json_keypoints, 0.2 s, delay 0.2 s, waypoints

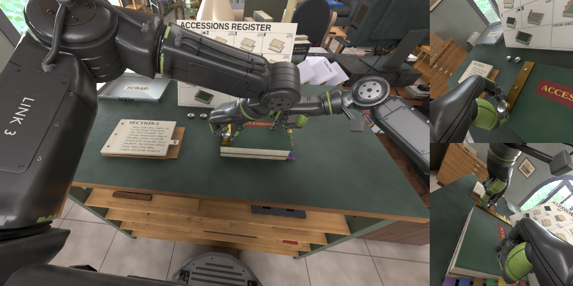R 497 -130 68, 7 35 -93, 19 92 36, 0, tips 21 44 80, 16 52 126, 6 44 75, -10 40 66, -20 34 61. L 439 13 79, 0 0 -100, -49 -87 0, 16, tips 14 -34 124, 24 -65 125, 6 -66 124, -10 -42 56, -22 -42 51. Base. Head 7 49. Camera 97 7 432, 65 8 -75, 12 -99 0
{"right": {"points": [488.0, -172.3, 180.2, 495.0, -139.5, 64.6, 498.7, -121.2, 71.7], "thumb": [21.1, 44.1, 80.2], "index": [16.5, 52.2, 125.8], "middle": [5.9, 43.6, 74.6], "ring": [-10.3, 39.9, 65.9], "little": [-20.5, 34.3, 60.8]}, "left": {"points": [438.7, 12.8, 199.2, 430.4, -3.0, 79.2, 448.0, 28.6, 79.2], "thumb": [13.9, -34.1, 124.0], "index": [24.1, -64.7, 124.8], "middle": [6.5, -66.0, 123.8], "ring": [-10.5, -42.1, 56.4], "little": [-21.8, -41.7, 51.2]}, "base": [0.0, 0.0, 0.000], "head": [0.120, 0.852]}

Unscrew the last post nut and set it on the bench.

{"right": {"points": [488.3, -170.9, 169.8, 494.1, -140.2, 53.4, 497.8, -121.8, 60.2], "thumb": [21.0, 43.9, 79.9], "index": [17.3, 48.7, 124.6], "middle": [5.8, 43.1, 74.0], "ring": [-10.1, 40.1, 66.3], "little": [-20.2, 34.2, 60.8]}, "left": {"points": [440.2, 13.4, 200.4, 436.6, 4.4, 80.3, 444.1, 24.9, 80.5], "thumb": [17.3, -51.5, 118.0], "index": [22.0, -57.6, 122.3], "middle": [6.4, -62.8, 122.8], "ring": [-10.7, -42.3, 56.1], "little": [-21.1, -41.0, 50.9]}, "base": [0.0, 0.2, 0.000]}
